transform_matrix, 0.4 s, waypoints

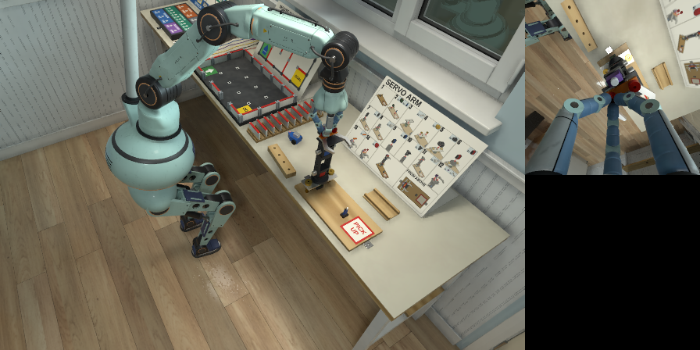R 339 -468 1036, 0 0 -100, 54 -84 0, 6, tips 0 -11 147, 9 6 146, -9 6 147. Base. Camera -188 -1098 1734, 30 59 -75, 90 -44 2
matrix: 0.844 0.537 0.002 0.339 0.537 -0.844 -0.002 -0.468 0.001 0.003 -1.000 1.036; gripper: 0.006; thumb: 0.000 -0.011 0.147; index: 0.009 0.006 0.146; middle: -0.009 0.006 0.147
base: 0.000 0.000 0.000

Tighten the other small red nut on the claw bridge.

matrix: 0.920 -0.392 0.003 0.340 -0.392 -0.920 0.001 -0.467 0.002 -0.002 -1.000 1.034; thumb: 0.000 -0.011 0.146; index: 0.010 0.005 0.146; middle: -0.010 0.005 0.147
